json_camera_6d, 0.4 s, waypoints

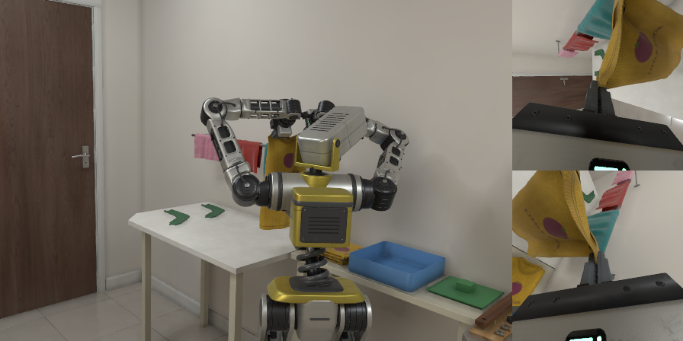R 199 -147 1870, -28 36 89, -11 -93 34, 4. L 75 -146 1830, -27 36 89, 11 93 -34, 3. Base. Camera 649, 4 -99 -16
{"right": {"position": [0.199, -0.147, 1.870], "rotation": [-0.954, 0.007, -0.299, -0.113, -0.935, 0.337], "gripper": 0.004}, "left": {"position": [0.075, -0.146, 1.830], "rotation": [0.955, -0.009, 0.296, 0.114, 0.934, -0.337], "gripper": 0.003}, "base": [0.000, 0.000, 0.000]}

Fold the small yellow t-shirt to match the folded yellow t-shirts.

{"right": {"position": [0.198, -0.147, 1.870], "rotation": [-0.954, 0.007, -0.299, -0.112, -0.935, 0.335], "gripper": 0.001}, "left": {"position": [0.075, -0.146, 1.829], "rotation": [0.955, -0.009, 0.297, 0.113, 0.935, -0.336], "gripper": 0.000}, "base": [-0.025, -0.003, 0.233]}
